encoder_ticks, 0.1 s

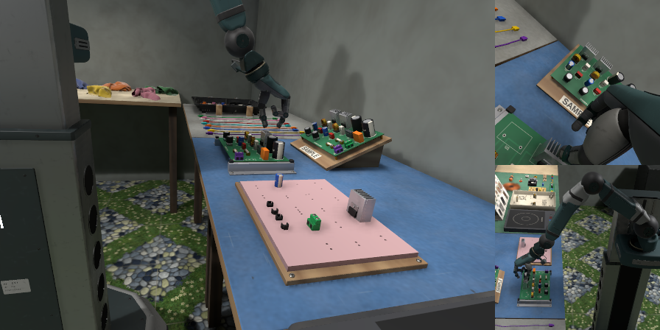R joints 90 48 106 -12 2, 76 -579 895, 2 -1 -100, -3 -100 1, 14, tips 15 26 124, 15 67 125, 7 43 73. Torso joints 725. Base. Camera -696 -303 1044, 91 -25 -33, -24 -97 8
3073,2597,3258,1912,2071,14,15,26,124,15,67,125,7,43,73,725,0,0,2048

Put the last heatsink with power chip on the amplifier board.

3073,2609,3226,1924,2070,14,15,27,124,15,67,125,7,43,74,725,0,0,2048
